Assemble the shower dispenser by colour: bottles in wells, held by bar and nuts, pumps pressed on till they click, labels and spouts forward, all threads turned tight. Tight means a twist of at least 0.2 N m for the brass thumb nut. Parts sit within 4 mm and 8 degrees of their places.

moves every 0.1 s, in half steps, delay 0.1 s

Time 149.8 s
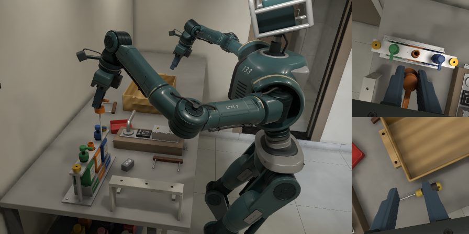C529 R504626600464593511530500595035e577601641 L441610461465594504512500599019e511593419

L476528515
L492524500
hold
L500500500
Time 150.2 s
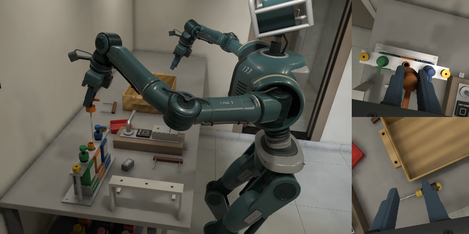C529 R504626600464593511530500595035e577601641 L436614464464593504512500599019e510594421

hold
L498502500
L490512500500500498500
L483524502
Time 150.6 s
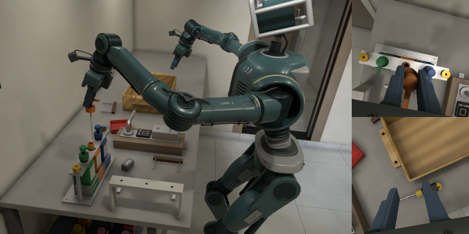C529 R504626600464593511530500595035e577601641 L436614465464593504512500599019e510594421

L487536503500500498500
L496548501
L500564500
L500578500
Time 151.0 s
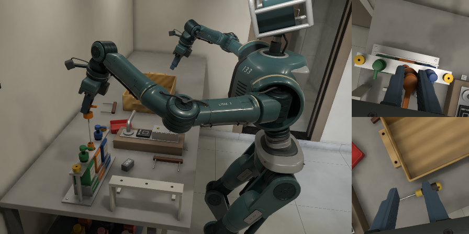C529 R504626600464593511530500595035e577601641 L433623465465594505512499599019e510599421

L500584500
L500582500
L500566500
L500546500
